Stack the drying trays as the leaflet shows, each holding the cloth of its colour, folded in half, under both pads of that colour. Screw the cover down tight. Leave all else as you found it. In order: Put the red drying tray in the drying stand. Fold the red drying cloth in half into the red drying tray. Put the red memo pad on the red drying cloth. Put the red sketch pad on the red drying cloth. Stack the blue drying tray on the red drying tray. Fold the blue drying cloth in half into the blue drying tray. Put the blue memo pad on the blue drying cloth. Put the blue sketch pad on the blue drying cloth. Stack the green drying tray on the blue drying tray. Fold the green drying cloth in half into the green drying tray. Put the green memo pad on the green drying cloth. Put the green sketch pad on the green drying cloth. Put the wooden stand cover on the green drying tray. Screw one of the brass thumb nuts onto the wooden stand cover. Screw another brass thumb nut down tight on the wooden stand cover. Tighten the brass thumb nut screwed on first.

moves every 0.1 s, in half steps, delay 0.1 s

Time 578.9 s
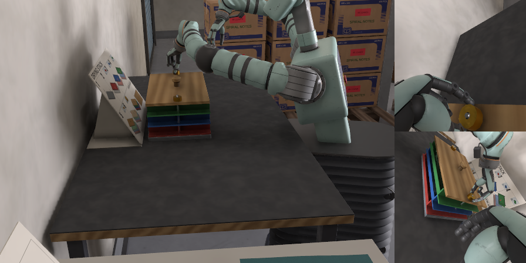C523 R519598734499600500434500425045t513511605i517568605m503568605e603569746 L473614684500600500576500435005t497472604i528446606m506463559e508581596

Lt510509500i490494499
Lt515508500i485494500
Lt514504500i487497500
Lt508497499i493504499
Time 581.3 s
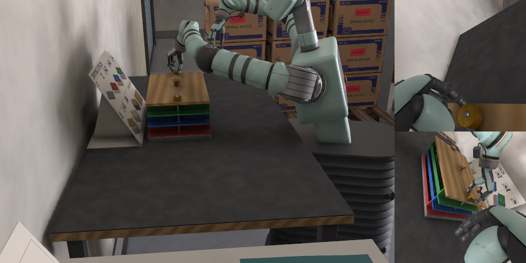C523 R519598734499600500434500425045t513511605i517568605m503568605e603569746 L473614684500600500576500435018t512481604i513439605m506463559e508581596

Lt502486497i501515497
Lt501484496i502516496
Lt498486496
Lt498486496i503515496
Lt497485497i504515496
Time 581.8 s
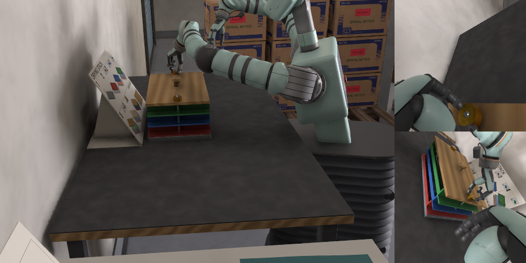C523 R519598734499600500434500425045t513511605i517568605m503568605e603569746 L473614684500600500576500435012t511477603i513443605m506463559e508581596

Li505515496
Lt498484497
Lt499484496i503517495
Lt500484497
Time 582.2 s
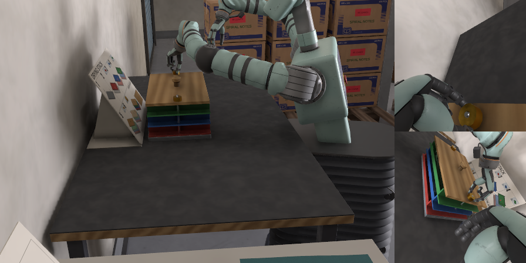C523 R519598734499600500434500425045t513511605i517568605m503568605e603569746 L473614684500600500576500435008t504474603i520444606m506463559e508581596

Lt502485497i500518495
Lt504486498
Lt496502501i503503500
Lt495506501i503500500
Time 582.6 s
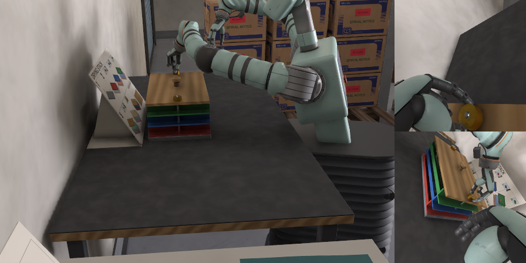C523 R519598734499600500434500425045t513511605i517568605m503568605e603569746 L473614684500600500576500435000t500467603i527447606m506463559e508581596

Lt497509501i502498499
Lt504509500i496495499
Lt511509500i489494500
Lt516507500i485494500
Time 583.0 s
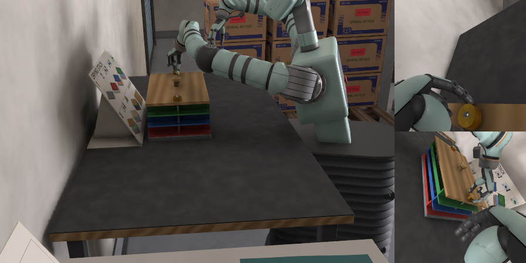C523 R519598734499600500434500425045t513511605i517568605m503568605e603569746 L473614684500600500576500435014t501478604i524441605m506463559e508581596

Lt513503500i488498500
Lt507496499i494505499
Lt503488498i500513498
Lt501484497i502516497
